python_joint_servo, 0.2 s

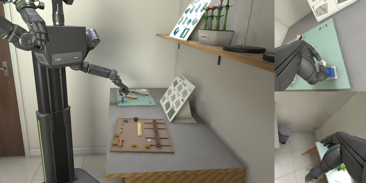R joints -2 123 24 116 -74 62 -141, 452 -306 582, 0 0 -100, 100 0 0, 81, tips 13 -10 103, 18 89 104, 3 90 105, -11 90 102, -24 88 86. L joints -53 1 49 112 24 -44 36, 68 522 81, 5 -8 -100, -32 -95 6, 6, tips 14 -25 90, 15 -51 91, 6 -37 56, -8 -34 50, -18 -34 45. Torso joints 915. Base. Camera 1264 -676 657, -63 72 -30, 74 67 3
right.servo_j([-0.032, 2.139, 0.411, 2.023, -1.295, 1.088, -2.455])
right.gripper.move(0.081)
right.move_thumb(0.013, -0.010, 0.103)
right.move_index(0.018, 0.089, 0.104)
right.move_middle(0.003, 0.090, 0.105)
right.move_ring(-0.011, 0.090, 0.102)
right.move_little(-0.024, 0.088, 0.086)
left.servo_j([-0.932, 0.022, 0.855, 1.960, 0.415, -0.776, 0.623])
left.gripper.move(0.006)
left.move_thumb(0.014, -0.025, 0.090)
left.move_index(0.015, -0.051, 0.091)
left.move_middle(0.006, -0.037, 0.056)
left.move_ring(-0.008, -0.034, 0.050)
left.move_little(-0.018, -0.034, 0.045)
torso.move(0.915)
base.move(0.000, 0.000, 0.000)

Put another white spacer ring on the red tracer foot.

left.servo_j([-0.898, 0.036, 1.008, 1.814, 0.440, -0.821, 0.732])
left.gripper.move(0.000)
left.move_thumb(0.014, -0.027, 0.089)
left.move_index(0.015, -0.049, 0.090)
left.move_ring(-0.008, -0.035, 0.050)
